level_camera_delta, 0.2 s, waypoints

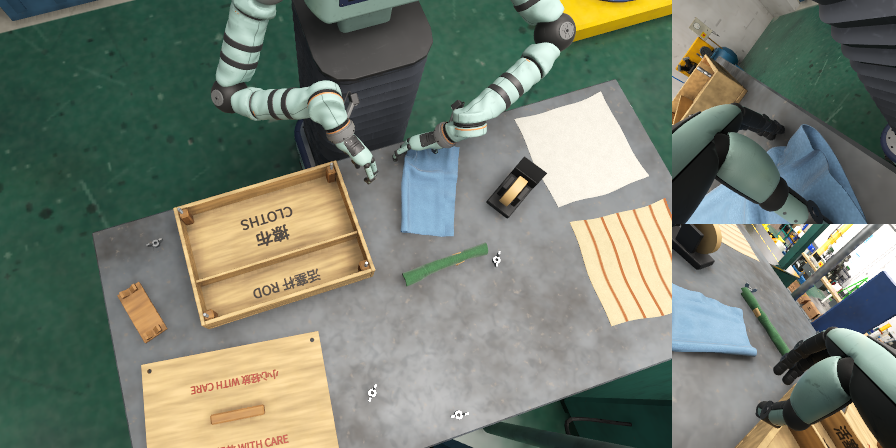R 76 1109 494, 11 98 -14, 63 -18 -76, 30, tips 13 18 104, 18 61 105, 3 60 105. L 223 1231 599, -2 100 0, 99 2 12, 81, tips 14 17 101, 18 -88 105, 3 -92 104. Base. Camera 2091, 1 95 31, 100 -1 0

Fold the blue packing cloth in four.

R500500500500500500501t500500500i500500500m500500500 L503502500500500501496t498490504i500499499m500503501 B500500500
